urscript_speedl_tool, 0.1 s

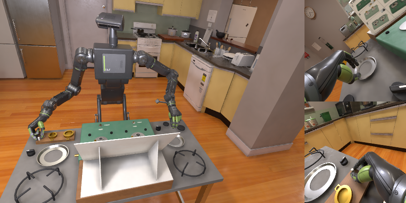R -601 767 771, 45 63 -62, -81 0 -59, 0, tips 15 36 124, 16 58 125, 6 44 71, -10 40 63, -21 39 56. L 227 720 942, 12 90 -41, -24 43 87, 21, tips 15 -29 125, 23 -65 126, 6 -65 125, -10 -40 66, -21 -39 60. Camera 799, 5 50 87, 99 -11 0

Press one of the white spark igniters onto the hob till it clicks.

speedl(in_tool([0.000, 0.000, 0.000, 0.00, 0.00, 0.00]), a=5) # right
rq_move(255) # right
set_thumb([0.000, 0.000, 0.000]) # right
set_index([0.000, 0.000, 0.000]) # right
set_middle([0.000, 0.000, 0.000]) # right
set_ring([0.000, 0.000, 0.000]) # right
set_little([0.000, 0.000, 0.000]) # right
speedl(in_tool([0.000, 0.000, 0.000, 0.00, 0.00, 0.00]), a=5) # left
rq_move(198) # left
set_thumb([0.000, 0.000, 0.000]) # left
set_index([0.000, 0.000, 0.000]) # left
set_middle([0.000, 0.000, 0.000]) # left
set_ring([0.000, 0.000, 0.000]) # left
set_little([0.000, 0.000, 0.000]) # left
